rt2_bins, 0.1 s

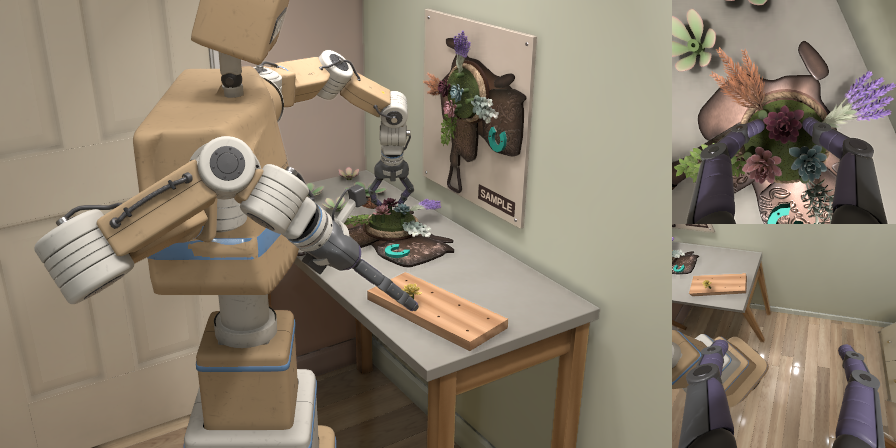R 262 -392 411, 53 42 -74, 61 -79 -2, 126, tips 0 -74 146, 0 74 147. L 313 685 73, -3 31 -95, 100 9 0, 44, tips 0 30 145, 0 -31 146. Base. Camera 256 -1435 983, -4 91 -42, 100 3 -3

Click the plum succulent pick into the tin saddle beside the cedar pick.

0 128 128 128 128 128 128 0 128 128 128 128 128 128 128 128 130 128 128 128 195 128 128 128 128 128 128 128 128 128
